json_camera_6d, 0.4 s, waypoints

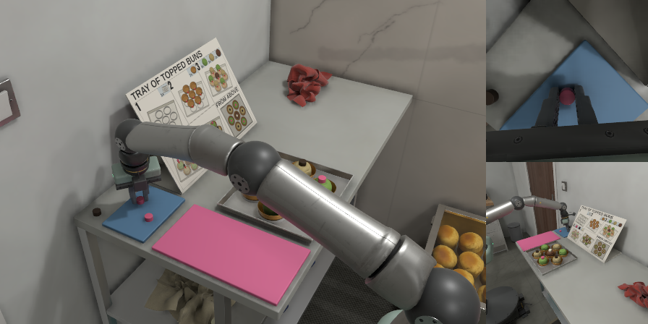R -268 91 1294, -7 67 73, 94 -20 28, 20. Base. Camera 863, 0 -81 -59
{"arm": {"position": [-0.268, 0.091, 1.294], "rotation": [-0.339, -0.710, 0.617, 0.938, -0.203, 0.281], "gripper": 0.020}, "base": [0.000, 0.000, 0.000]}

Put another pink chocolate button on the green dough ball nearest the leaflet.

{"arm": {"position": [-0.257, 0.070, 1.281], "rotation": [-0.339, -0.710, 0.617, 0.938, -0.203, 0.281], "gripper": 0.016}, "base": [0.000, 0.000, 0.000]}
